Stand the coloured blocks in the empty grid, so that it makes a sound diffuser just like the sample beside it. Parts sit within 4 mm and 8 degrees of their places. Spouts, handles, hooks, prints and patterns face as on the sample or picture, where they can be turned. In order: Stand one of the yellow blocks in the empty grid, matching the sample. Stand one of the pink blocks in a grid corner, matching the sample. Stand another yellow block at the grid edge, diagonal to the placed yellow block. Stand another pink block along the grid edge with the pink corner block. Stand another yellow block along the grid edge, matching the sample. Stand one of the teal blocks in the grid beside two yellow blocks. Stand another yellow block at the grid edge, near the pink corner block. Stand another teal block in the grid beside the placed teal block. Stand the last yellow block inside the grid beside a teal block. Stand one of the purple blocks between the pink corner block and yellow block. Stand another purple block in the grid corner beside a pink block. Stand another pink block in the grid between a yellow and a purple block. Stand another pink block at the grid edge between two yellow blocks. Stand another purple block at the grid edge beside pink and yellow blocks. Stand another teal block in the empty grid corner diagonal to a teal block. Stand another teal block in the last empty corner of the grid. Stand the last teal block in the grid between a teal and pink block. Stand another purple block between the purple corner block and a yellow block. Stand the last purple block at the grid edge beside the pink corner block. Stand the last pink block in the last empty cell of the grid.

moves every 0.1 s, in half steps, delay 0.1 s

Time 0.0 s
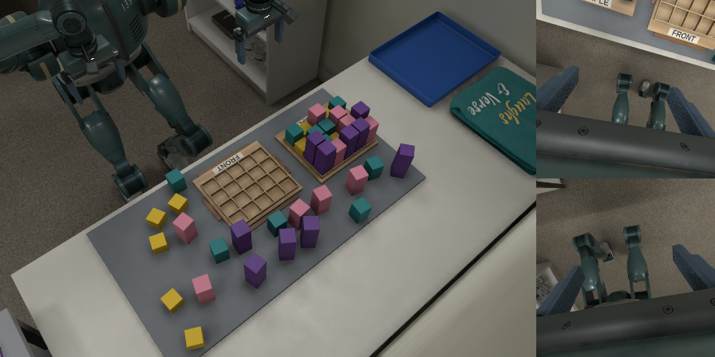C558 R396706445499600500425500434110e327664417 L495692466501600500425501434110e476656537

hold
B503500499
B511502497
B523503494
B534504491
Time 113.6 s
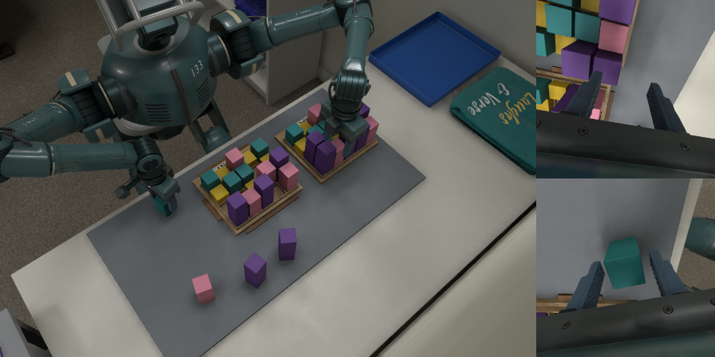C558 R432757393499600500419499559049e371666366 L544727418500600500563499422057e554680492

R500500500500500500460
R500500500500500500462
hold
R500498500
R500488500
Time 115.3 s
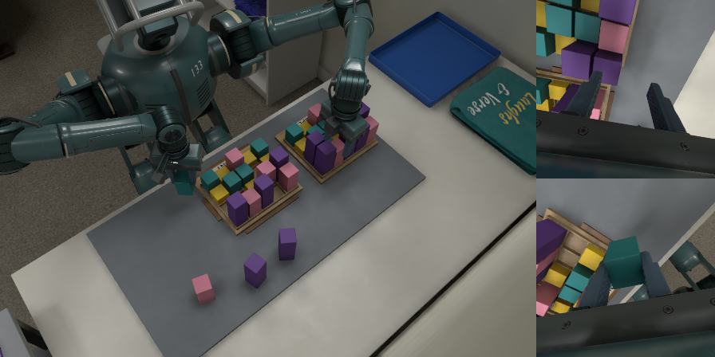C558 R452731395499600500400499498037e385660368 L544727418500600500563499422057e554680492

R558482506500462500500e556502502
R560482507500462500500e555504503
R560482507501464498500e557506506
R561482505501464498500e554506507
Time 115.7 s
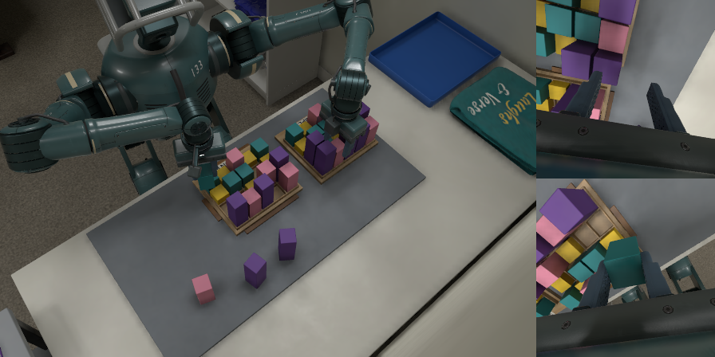C558 R463728396499600500404499472037e394661369 L544727418500600500563499422057e554680492

R561482505500462500500e555506510
R557484506500466500500
R552486507500468500500
R538488505501476498500
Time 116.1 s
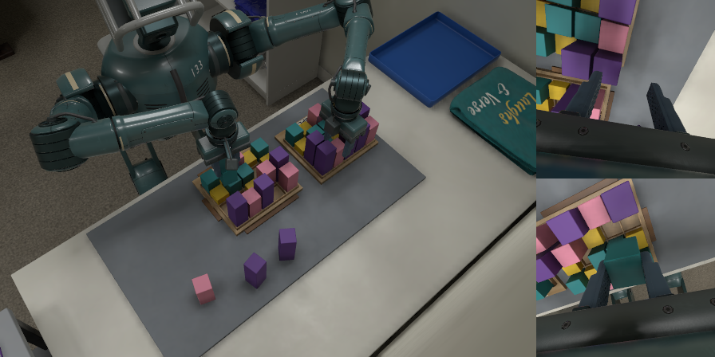C558 R477724397499600500415499447037e407662371 L544727418500600500563499422057e554680492

R524492503501486498500
R510498501500494500500
hold
R500500500
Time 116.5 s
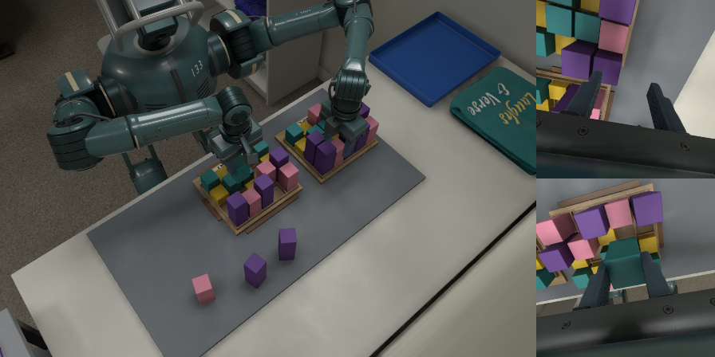C558 R483722398499600500423499437037e412664372 L544727418500600500563499422057e554680492

hold
R500502500
R500512500498500499500
R501528498
R501554498
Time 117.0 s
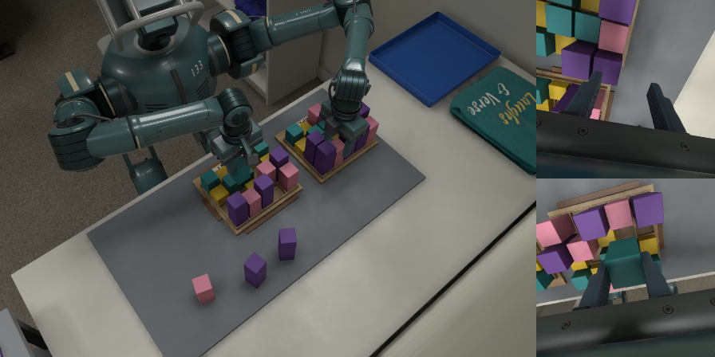C558 R483725398499600499423499437037e412665371 L544727418500600500563499422057e554680492

R500580500e510526486
R500590500e514528487
R500590500e516532488
R500570500
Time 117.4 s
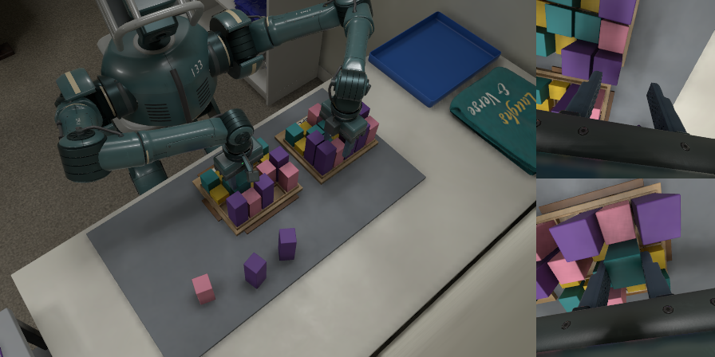C558 R483741398499600499422499437037e415669369 L544727418500600500563499422057e554680492

R500550500
R500532500
R500520500
R500514500
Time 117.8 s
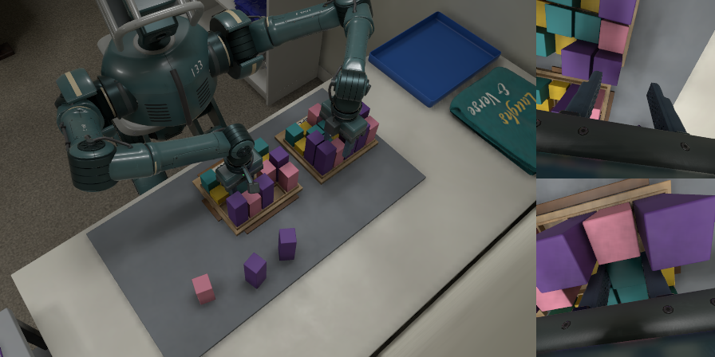C558 R483752398499600499423499437037e417675367 L544727418500600500563499422057e554680492

R500512500
R500508500
hold
hold
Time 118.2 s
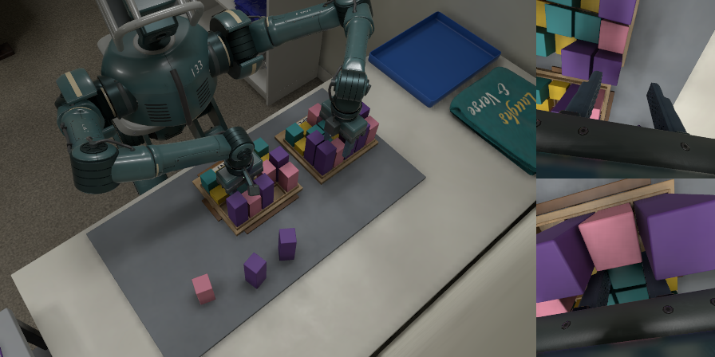C558 R483754398500600499423499437037e418676367 L544727418500600500563499422057e554680492

R500500500500500500520
hold
hold
hold
hold
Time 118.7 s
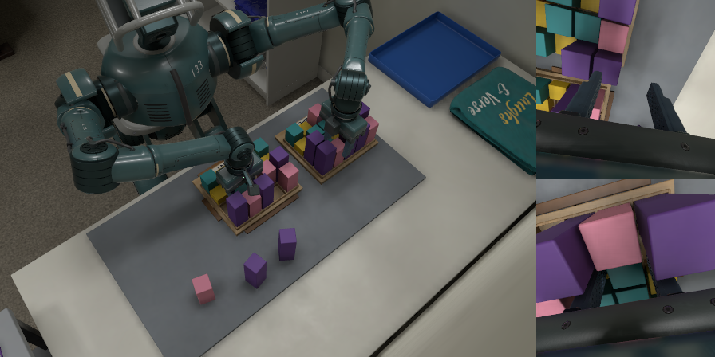C558 R483754398500600499423499437055e418676367 L544727418500600500563499422057e554680492

hold
R500498500
R500490500
R500478500
R500460500500498500500
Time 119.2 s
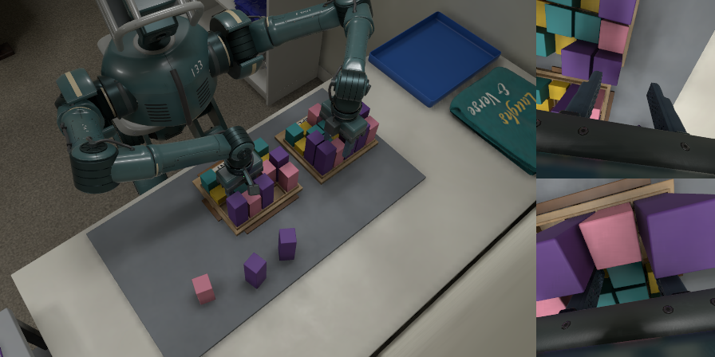C558 R483752398499600499423499437057e417675367 L544727418500600500563499422057e554680492

R501440498500496500500
R502420494500492500500e482466511
R502410486500490500500e480466511
R508420459500490500500e482482503
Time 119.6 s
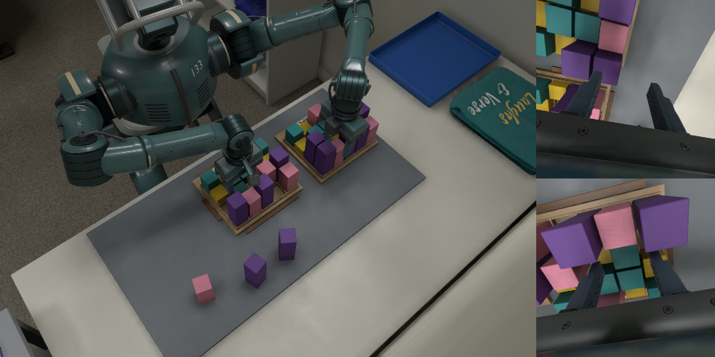C558 R483737397500600499425499433057e413669369 L544727418500600500563500422057e554680492

R515442427500492500500e487496496
R519470406500492500500
R519496399500490500500
R520514395500490500500
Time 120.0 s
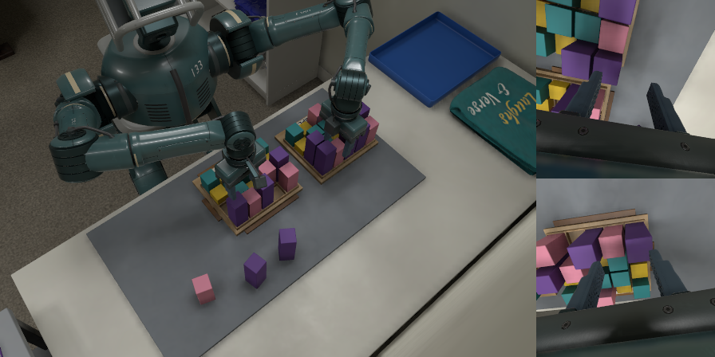C558 R486727381500600500430500428057e412671367 L544727418500600500563499422057e554680492

R519522397500490500500
R521526400500490500500
R519524404498492501500e527530500
R516522417498492501500e530524504
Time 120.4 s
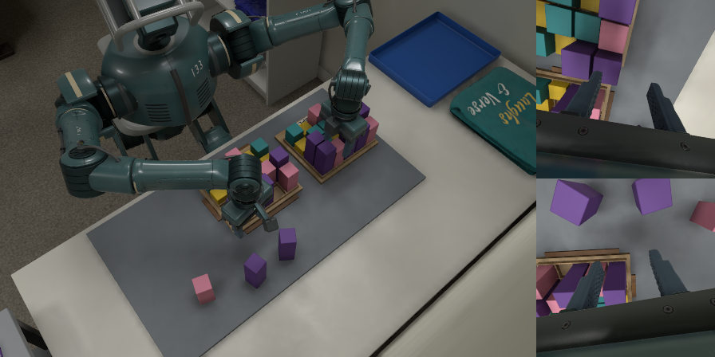C558 R491731358500600500436500423057e416679365 L544727418500600500563499422057e554680492

R514516435498494499500e526522505
R511512455498496499500e520518504
R506506473e512510503
R503504488500498500500e505504504
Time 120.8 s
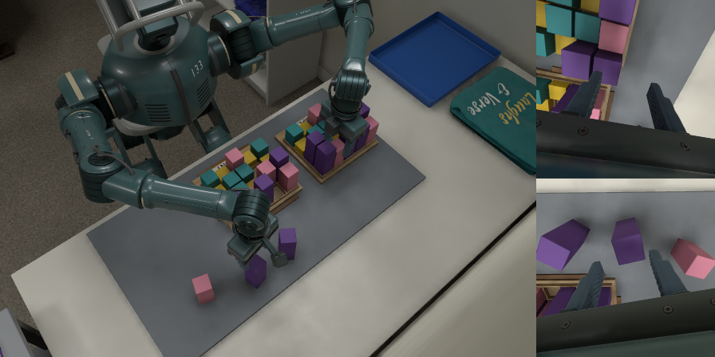C558 R493735346499600500439499421057e421682366 L544727418500600500563499422057e554680492

hold
hold
hold
R500508500
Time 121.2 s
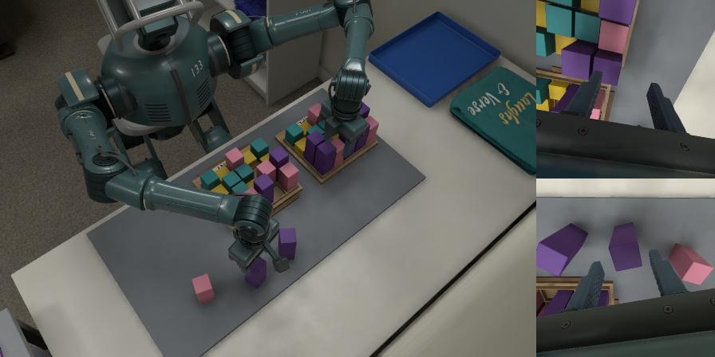C558 R494735344499600500440499420057e422683366 L544727418500600500563499422057e554680492

R500518500499500498500
R500536500
R500548500500500500500
R500544500
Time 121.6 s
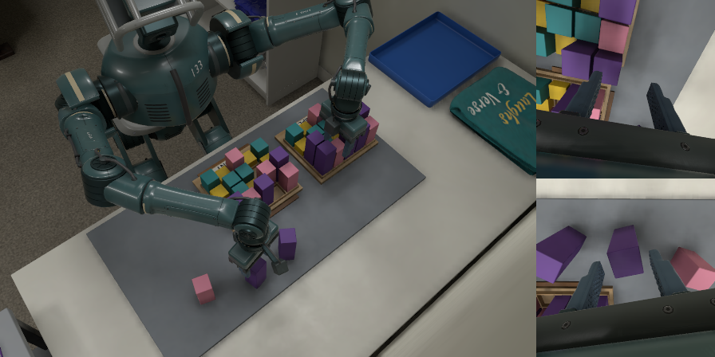C558 R494742344500600499440500420057e420686365 L544727418500600500563499422057e554680492

R500532500
R500516500
hold
hold
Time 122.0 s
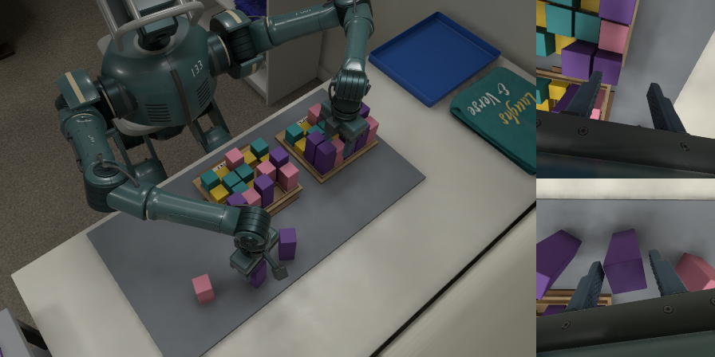C558 R494747344500600499440499420057e420688364 L544727418500600500563499422057e554680492

R500498500500500500460
R500498500500500500460
R499500502500500500460
R499500502500500500460
R500500500500500500462
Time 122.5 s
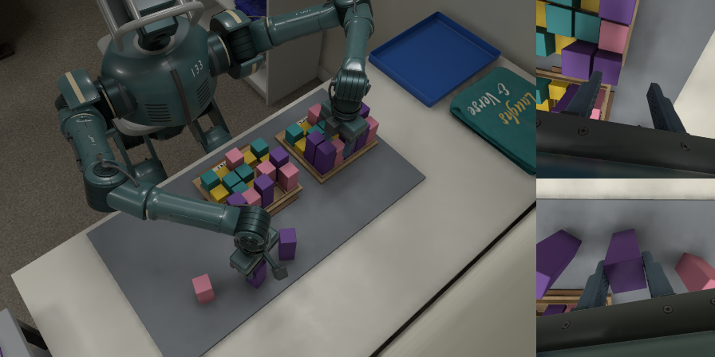C558 R493746344500600499440499420038e420688364 L544727418500600500563499422057e554680492

hold
R500498500 L501500498
R500490500 L496500493
R500476500 L492498485
R499454502500502500500 L485498473500494500500
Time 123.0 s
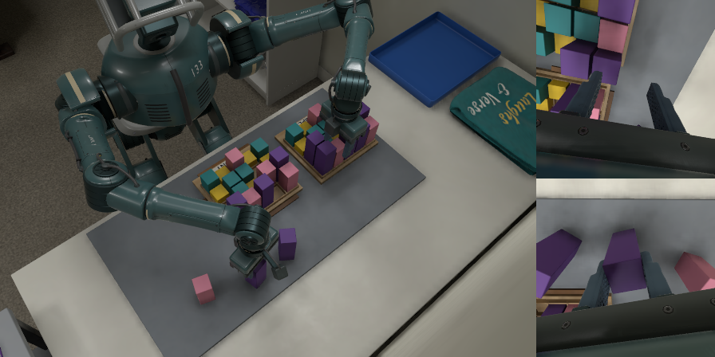C558 R493745344500600499440499420038e420687364 L543727417500600500563500422057e554679491

R499432504500506500500 L478496460500484500500e490478462
R497414510500508500500 L471494448500476500500e484472447
R493402517500508500500 L464494436500470500500
R488398526500510500500 L462496429500466500500
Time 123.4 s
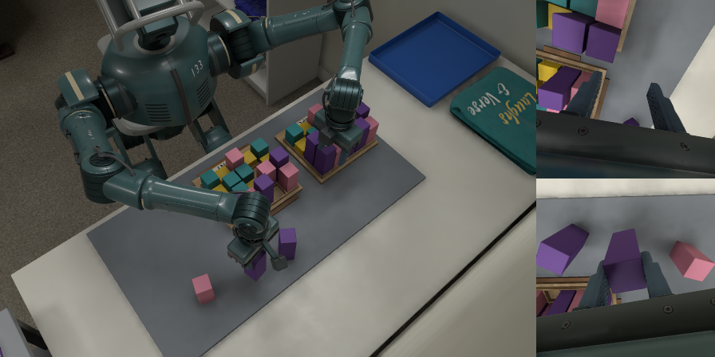C558 R493729346500600499436499423038e420679367 L538726407500600500573500432057e550674479

R485404537500510500500 L459494426498464499500
R477420558500508500500 L459494426498462499500
R470440575502508501500e460450509 L459494426498464499500
R464468589502510501500 L458496423500464500500
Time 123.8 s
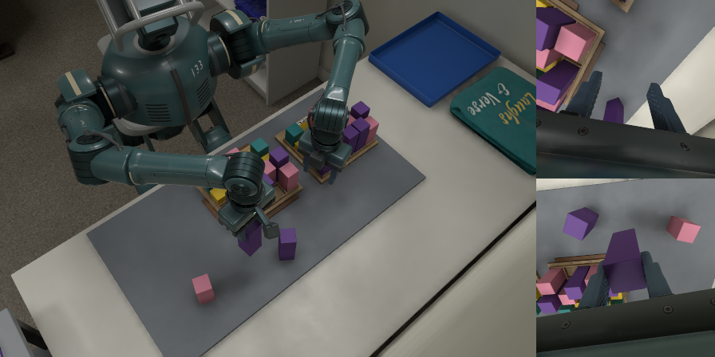C558 R489710356500600499431499428038e414668370 L529725391501600500589499455057e543671462

R462496595500510500500 L460496424500464500500
R462512597502510501500 L458502423498464499500
R462518597502510501500 L460506424498464499500
R467518586502508501500e474482505 L462514429498466499500
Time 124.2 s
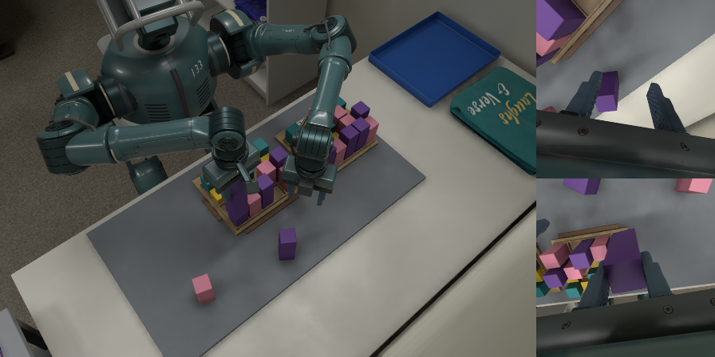C558 R482708374500600499426499433038e407664370 L521725376501600500597499477057e536671450

R473514571502506501500 L466522436498468499500
R482510549 L474530453500472500500
R490506528502502501500 L484534470500478500500e475512472
R494504513 L494530486498486499500
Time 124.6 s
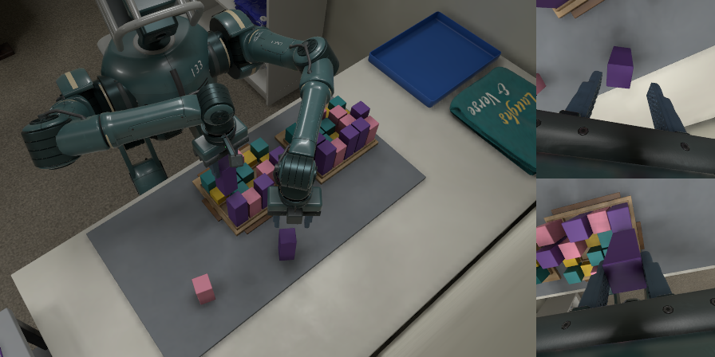C558 R475711390500600500423500436038e402660371 L513730362501600500600499504057e524675435

L497518495498492499500
L501508498
hold
L500500500
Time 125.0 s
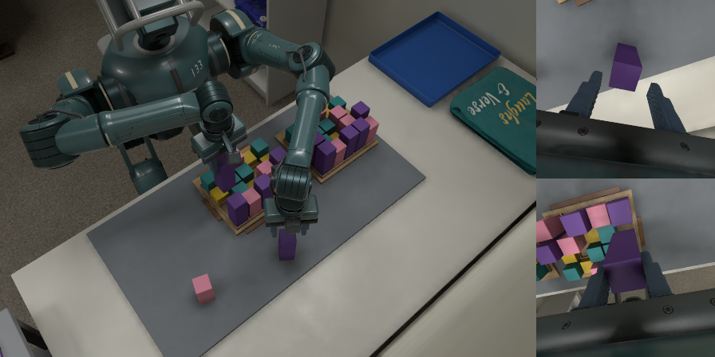C558 R475712391499600500423500437038e402660371 L513733360501600499600499509057e524675435

hold
R502502501
R502512501498500499500 L499502502
R502526501498502499500 L499506502
R502554501 L499510502
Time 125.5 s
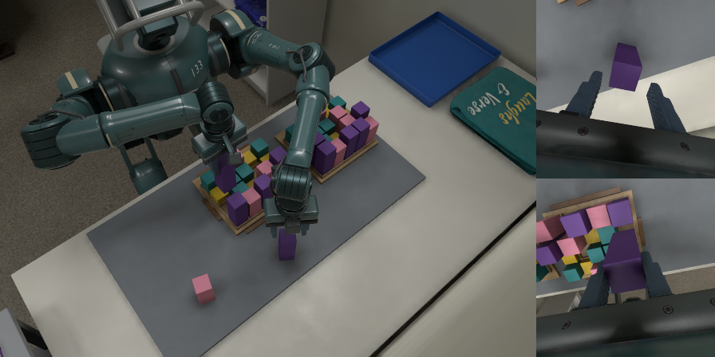C558 R475713391500600500423499437038e402661370 L513734360501600499600499509057e524675435

R500578500e506524485 L498514501499500502500
R500590500e509526484 L498518501
R500588500e511530484 L500518500
R500570500e512526487 L500518500
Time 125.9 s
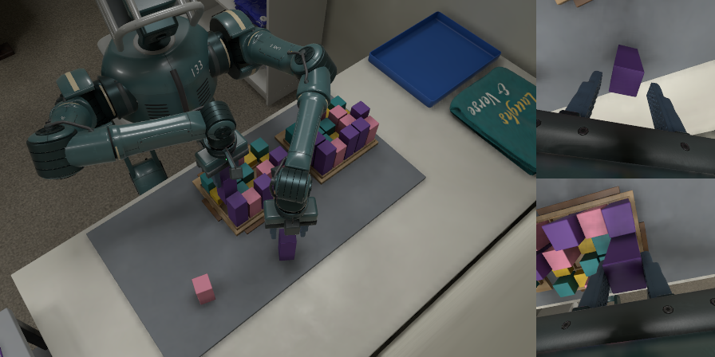C558 R475731392500600499422499437038e404667367 L512737361501600499600500509057e525677435

R500548500e509518492 L500518500
R499530502 L500516500
R500520500 L502518501
R500516500 L502514501
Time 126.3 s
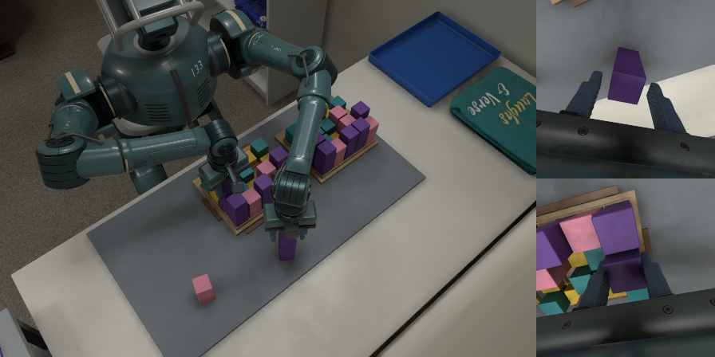C558 R475740392500600499422499437038e406670365 L512741361500600499600500509057e526678435

R500514500 L500510500
R500506500
hold
hold
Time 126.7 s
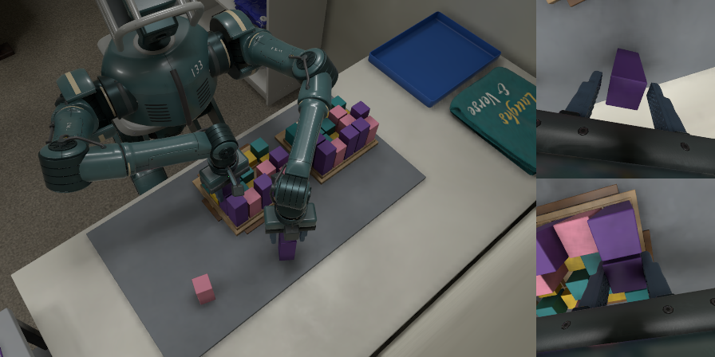C558 R475743392500600499422499437038e406671365 L512743361501600499600500509057e526679435

R500500500500500500519 L500500500500500500460
L500500500500500500460
L500500500500500500460
L500500500500500500460
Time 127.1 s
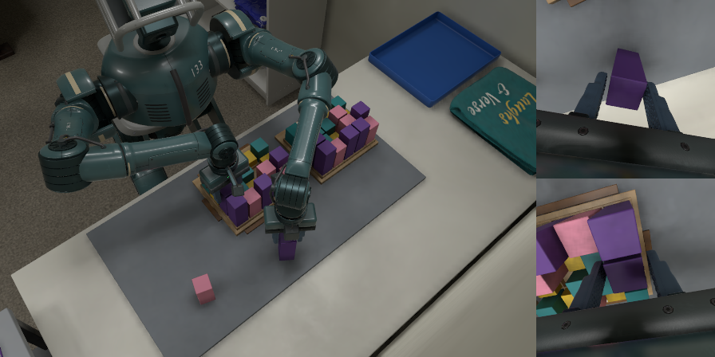C558 R475743392500600499422499437056e406671365 L512743361501600499600500509041e526679435

L500500500500500500462
hold
R500496500 L500494500
R500488500 L500482500
R501472498 L499462502500508500500
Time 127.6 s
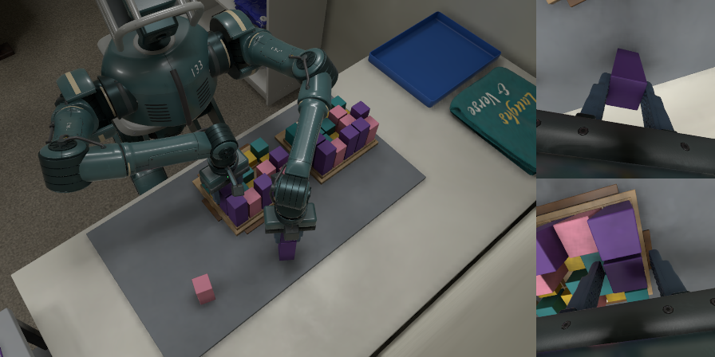C558 R475743392500600499422499437057e406671365 L512742361501600499600500509037e526678435

R500456494500504500500 L499440502500520500500
R495442480500508500500 L501424504500528500500
R491434458500510500500 L498414508500534500500
R485446435500512500500e465488498 L497410516500536500500
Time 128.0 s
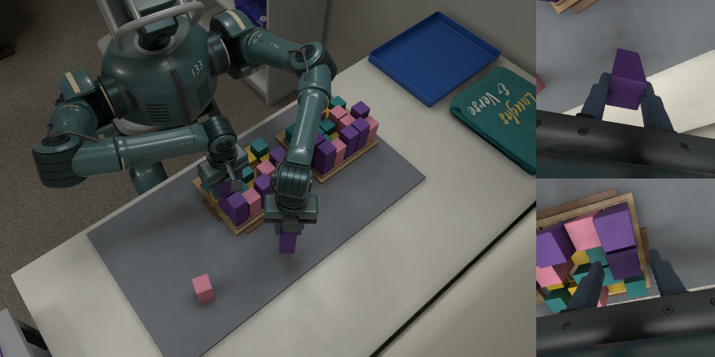C558 R474732388500600499420499440057e402667366 L512728361500600499600500493037e524673437

R481472413500512500500e463500491 L496410522501538498500
R480500403500512500500e467516484 L496418534501538498500
R479520398500512500500e473526480 L492426548502538501500
R480530403500512500500e478528481 L490446564502536501500
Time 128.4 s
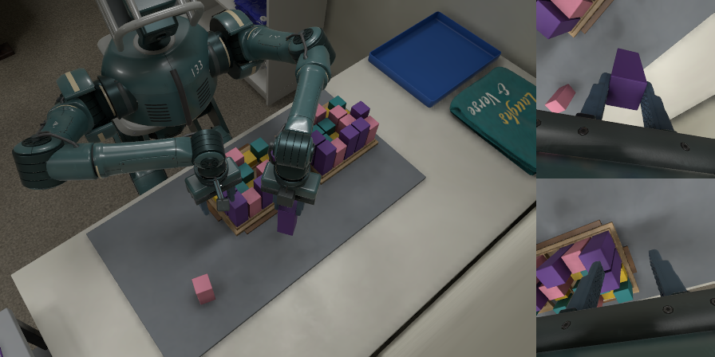C558 R470728369500600500415500448057e394670363 L511709368501600499593499464037e525666443

R480536403499514502500 L488470578500536500500
R481538407499514502500 L488496586500536500500
R482536410500512500500 L489512590502536501500e548494572
R483532420498510499500 L486518585502534501500e541498566
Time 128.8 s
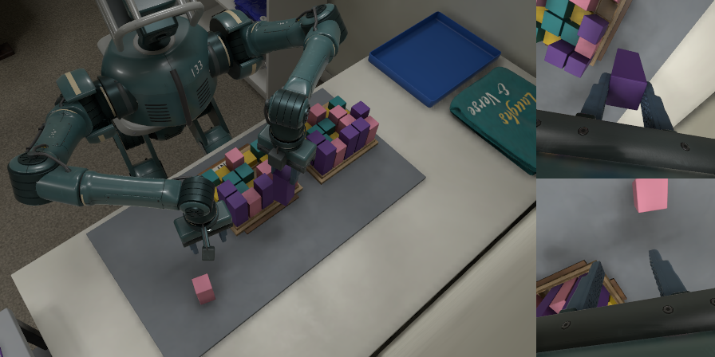C558 R467734350499600500410499456057e392675360 L509704383501600499582498443037e532662454

R487526436498508499500 L487520580502532501500e535506558
R492518454498506499500 L490516562502526501500e527508543
R494512471 L494510542501516502500
R496506484500502500500 L496506522502508501500
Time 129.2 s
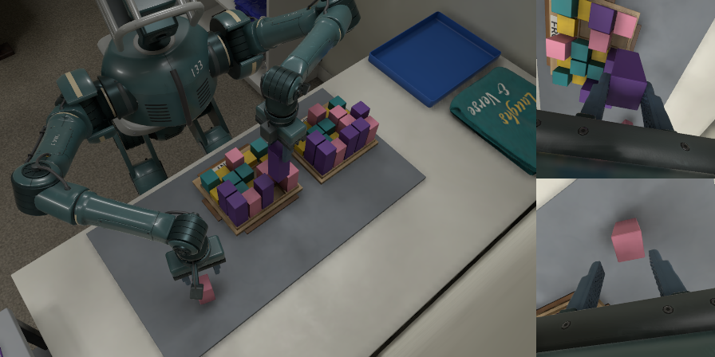C558 R464740336499600500408499462057e392680358 L507707399501600499566499425037e540663466

R500502494500502500500 L498504508500504500500
hold
hold
hold
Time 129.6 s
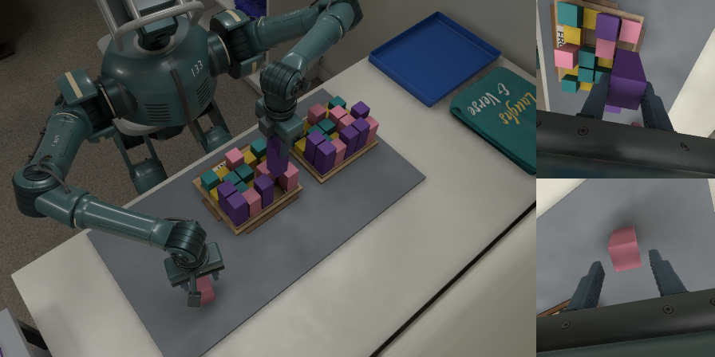C558 R463741334499600500407499463057e392681357 L506708402500600499562499422037e541664468

hold
R500502500 L500512500
R500506500 L499528502502498501500
R500512500 L499556502
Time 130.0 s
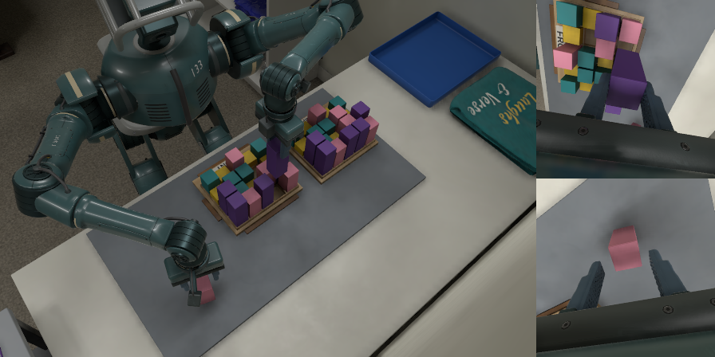C558 R463742334499600500407499462057e392681357 L506711403500600500563500422037e542665468

R500516500 L500578500
R500518500 L500592500e516528494
R500516500 L500590500e514528494
R500516500 L500570500e510524493
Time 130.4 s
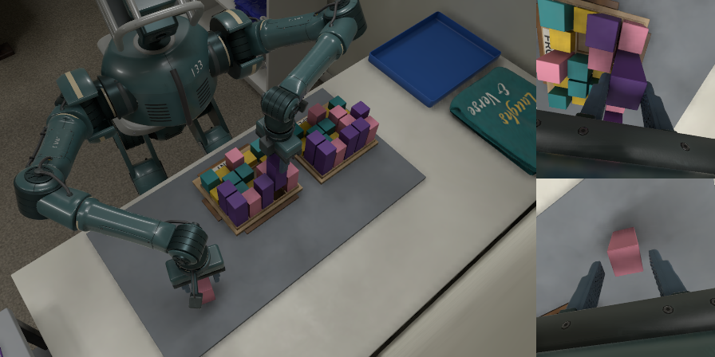C558 R463745334499600500407499462057e392682357 L506730403500600500563500422037e545671466

R500518500 L500550500
R500518500 L500530500
R499518502 L500520500
R500514500 L500514500
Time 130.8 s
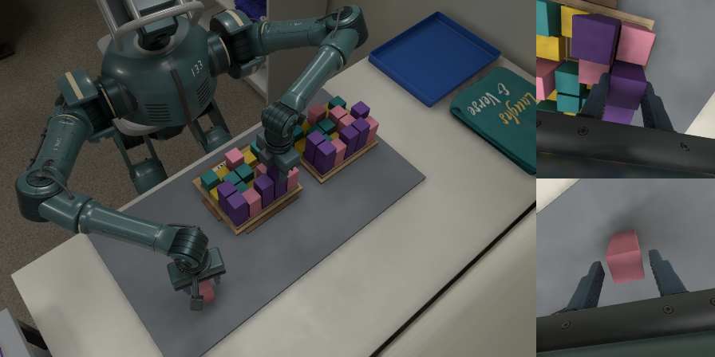C558 R463749334499600500407499462057e392684356 L506738402500600500563500422037e546674465

R500508500 L500512500
R500504500
L500502500
hold
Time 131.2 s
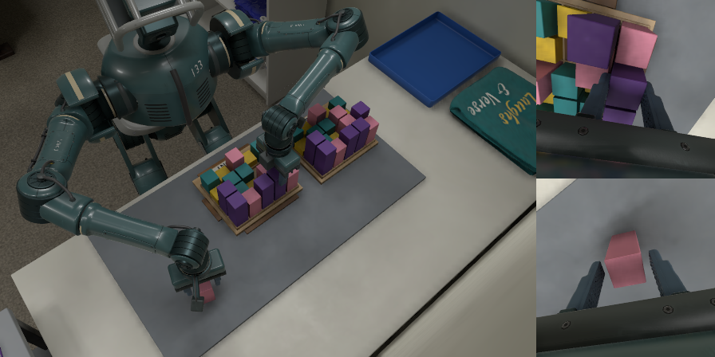C558 R463750334499600500407499462057e392685356 L506740402500600500563500422037e547675465

hold
R500500500500500500460 L500500500500500500520
R500500500500500500460
R500500500500500500460
R500500500500500500460
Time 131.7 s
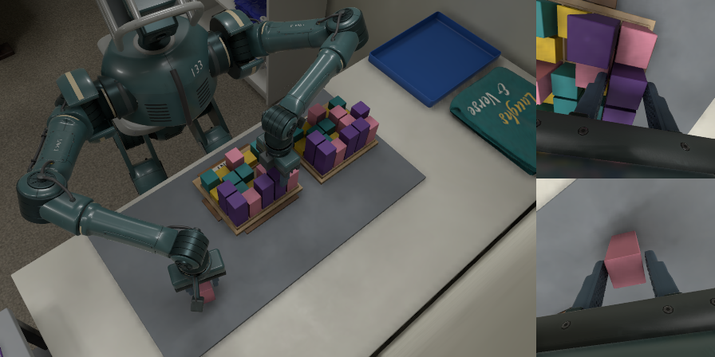C558 R463751334499600500407499462038e392685356 L506740402500600500563500422055e547675465

R500500500500500500490
R500500500500500500490
R500494500500500500490
R500484500 L500496500
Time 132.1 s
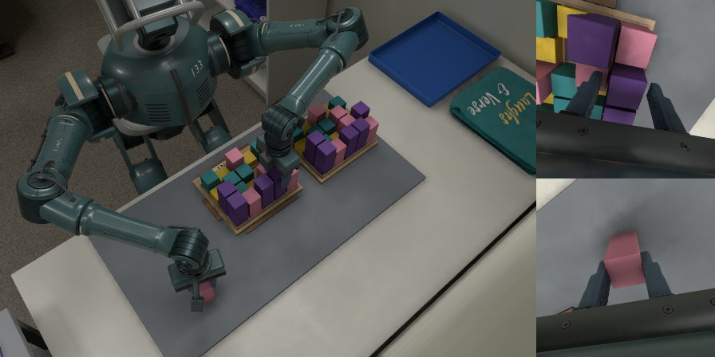C558 R463750334499600500407499462037e392685356 L506740402500600500563500422057e547675465

R501464502 L500486500
R501444504500496500500 L499478502
R503424511500494500500e502464513 L501470502
R507408521500494500500e505456518 L506462502
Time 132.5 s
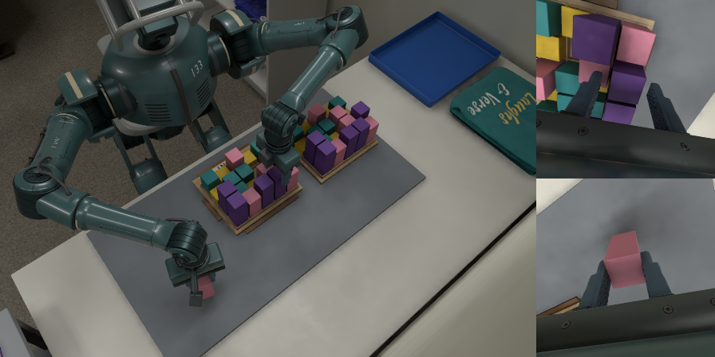C558 R464739335499600500408499460037e392680358 L506736403500600500563500422057e546673466

R511402534500492500500e509456519 L515460506
R515408548500492500500e510456522 L524464509
R523420563500492500500 L532470513
R528436577500492500500 L539480515
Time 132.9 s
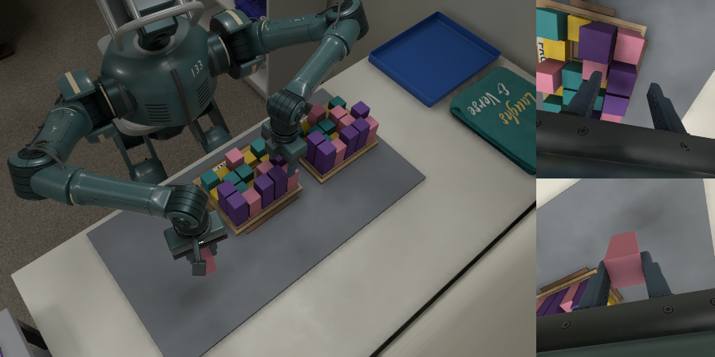C558 R467718345500600499411499455037e394670363 L511728405500600500563500422057e547672471

R529454587500492500500 L545490517
R533468595500492500500 L547496518
R534484599502492501500 L544500519e511508534
R533494601502492501500 L546502520e511508534
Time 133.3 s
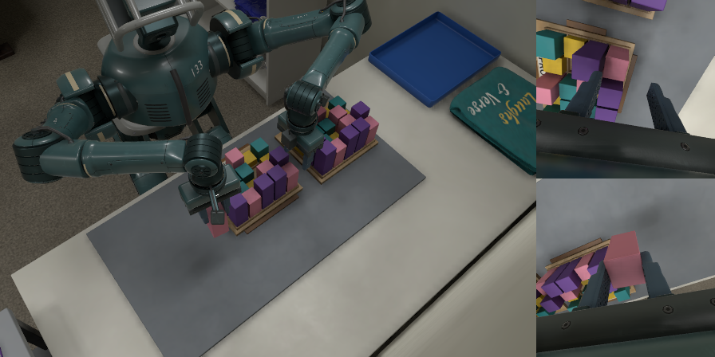C558 R473711363500600499413499450037e397665366 L520726408500600500563500422057e550674476

R534502599500492500500 L546502520e511512532
R535508602500490500500 L547504518e510514530
R535512602500490500500 L547504518
R534512599502492501500e547484532 L544502519
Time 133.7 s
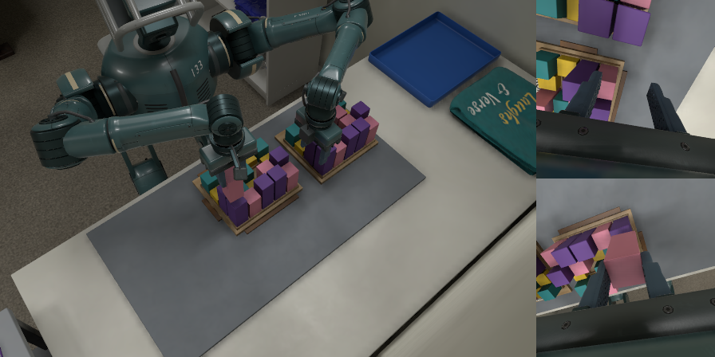C558 R481712386499600499417499444037e406661371 L530727412500600500563500422057e552676483

R534510599502492501500 L543502517
R536510600501492498500 L543502517
R532510590501492498500 L537502515
R527508579500494500500 L530500513498502499500
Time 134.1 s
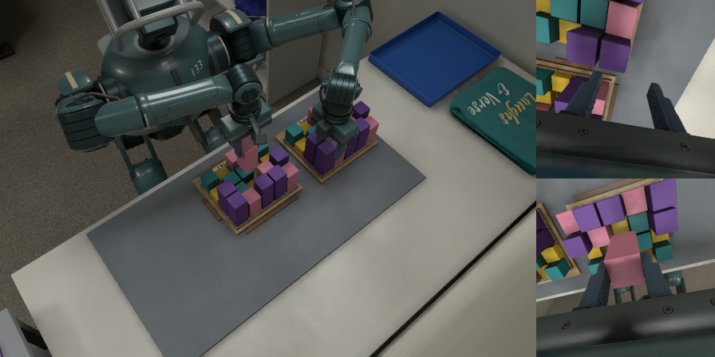C558 R489715410499600499421499439037e420658381 L541727417500600500563500422057e554680490

R520506560500496500500 L523500509
R513504541 L515500506
R507502519502498499500 L506500502
R502500507e500496506 L502500501
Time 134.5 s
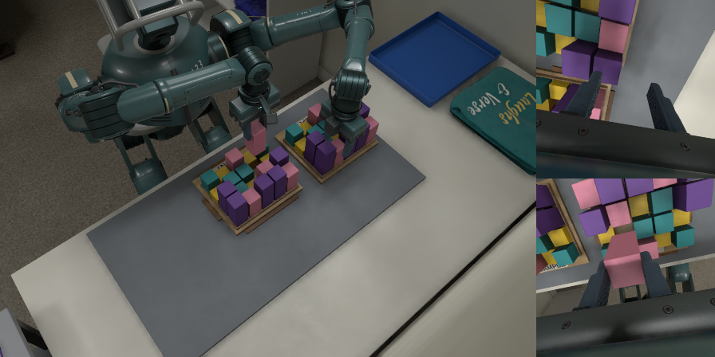C558 R493716420500600500422499437037e425658385 L544727418500600499562499422057e554681492

hold
hold
hold
R499512498
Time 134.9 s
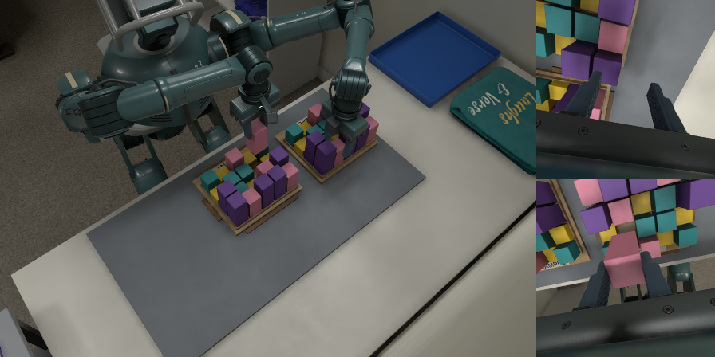C558 R493716420500600500423500437037e425658386 L544727418500600499562499422057e554681492

R499530498
R501556498
R501578498
R500590500
